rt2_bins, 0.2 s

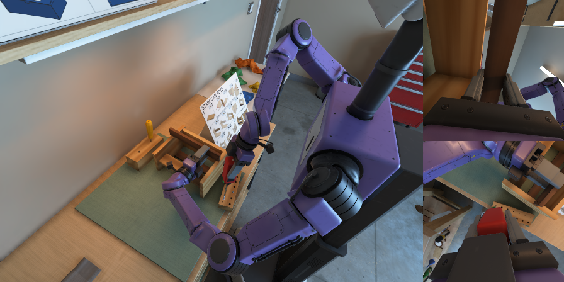R 334 146 266, 20 16 -97, 63 -78 0, 46. L 477 49 181, -11 -99 10, 1 10 100, 39. Base. Camera 218 633 874, 27 -66 -70, -89 -45 9

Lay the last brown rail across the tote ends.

0 128 128 128 128 128 128 157 127 128 121 128 128 128 176 128 128 128
